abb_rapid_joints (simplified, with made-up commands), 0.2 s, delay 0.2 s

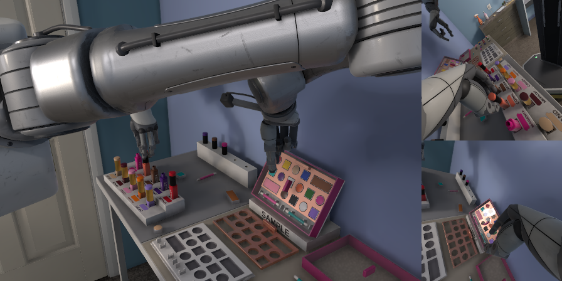R joints 86 86 -93 122 -110 40 -137, 524 -259 250, -1 0 -100, 92 39 -1, 14, tips 15 30 134, 16 72 136, 7 47 80, -11 43 71. L joints 54 67 -76 90 -57 57 93, 525 238 120, 0 0 -100, 22 98 0, 25, tips 15 -30 135, 26 -71 135, 7 -71 135, -11 -43 71. Torso joints 792. Camera -79 -683 614, 64 66 -39, 71 -71 -3
T_ROB_R: MoveAbsJ [85.6,86.3,-93.2,122.0,-110.1,40.4,-137.1], v10, fine, tool0;
T_ROB_R: g_MoveTo 13.6;
T_ROB_R: Set_thumb [15.1,29.5,134.0];
T_ROB_R: Set_index [16.5,71.9,135.6];
T_ROB_R: Set_middle [7.0,46.7,80.1];
T_ROB_R: Set_ring [-10.7,43.4,71.0];
T_ROB_L: MoveAbsJ [54.5,66.8,-75.9,90.1,-57.2,57.1,92.6], v10, fine, tool0;
T_ROB_L: g_MoveTo 25.0;
T_ROB_L: Set_thumb [15.1,-30.0,134.6];
T_ROB_L: Set_index [25.7,-71.1,135.3];
T_ROB_L: Set_middle [7.0,-71.3,135.5];
T_ROB_L: Set_ring [-10.9,-43.2,71.3];
Set_torso [791.8];

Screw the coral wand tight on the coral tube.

T_ROB_R: g_MoveTo 13.4;
T_ROB_R: Set_thumb [14.6,29.2,134.0];
T_ROB_R: Set_index [16.1,71.3,135.6];
T_ROB_R: Set_middle [6.9,46.6,79.7];
T_ROB_R: Set_ring [-10.7,43.5,70.7];
T_ROB_L: MoveAbsJ [54.9,66.3,-76.1,89.7,-57.5,57.3,92.7], v10, fine, tool0;
T_ROB_L: g_MoveTo 0.0;
T_ROB_L: Set_thumb [16.8,-39.2,134.6];
T_ROB_L: Set_index [25.7,-62.6,135.4];
T_ROB_L: Set_middle [7.0,-62.6,135.5];
T_ROB_L: Set_ring [-10.9,-43.2,71.4];
